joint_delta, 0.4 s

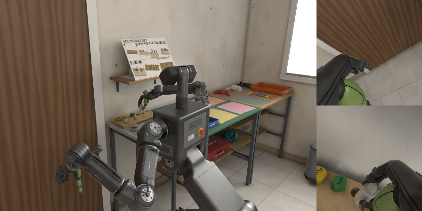R joints 108 58 -109 99 -123 49 -108, 612 -286 94, 28 15 -95, 95 -20 25, 24, tips 15 26 125, 25 64 125, 6 64 125, -10 43 57, -22 42 51. L joints -48 42 94 114 90 -98 -24, 156 569 65, 0 0 -100, -100 0 0, 96, tips 15 12 123, 21 -106 124, 4 -106 125, -13 -107 122, -28 -104 102. Torso joints 262. Base. Camera -716 1004 711, 63 -71 -31, -75 -67 0

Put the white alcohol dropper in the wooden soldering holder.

R482437505381610487412486t501509498i499494498m500498499r500500500l500500500
